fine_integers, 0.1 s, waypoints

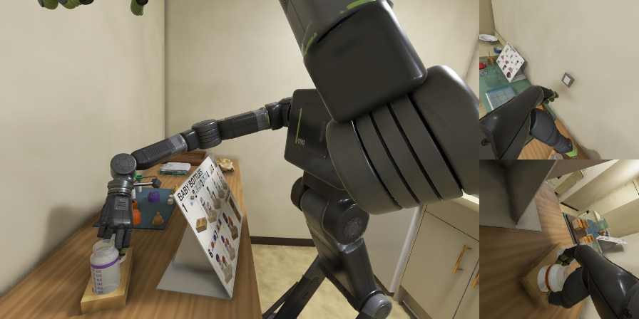R 596 -52 887, 29 10 -95, -28 96 1, 52, tips 15 11 124, 24 78 125, 6 78 125, -10 43 56, -22 42 51. L 546 191 1405, 54 -61 -58, -69 -71 12, 96, tips 15 12 123, 21 -106 124, 4 -106 125, -13 -107 122, -28 -104 102. Base. Camera 474 530 1300, -33 -91 -26, -94 32 9
59635,-5203,88678,-3959,28099,830,5214,1529,1094,12426,2359,7840,12516,639,7776,12521,-1003,4313,5576,-2188,4151,5071,54592,19062,140454,23083,-8524,11130,9600,1502,1196,12309,2111,-10564,12424,400,-10618,12530,-1256,-10691,12154,-2814,-10437,10222,0,0,0

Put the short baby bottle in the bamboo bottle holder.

59681,-5177,89839,-3887,28099,837,5368,1525,956,12431,2364,7976,12520,639,7913,12529,-1015,4339,5566,-2108,4067,5116,54613,19039,140452,23076,-8526,11149,9600,1501,1195,12310,2111,-10562,12425,400,-10616,12531,-1257,-10692,12153,-2814,-10436,10223,19,-32,4
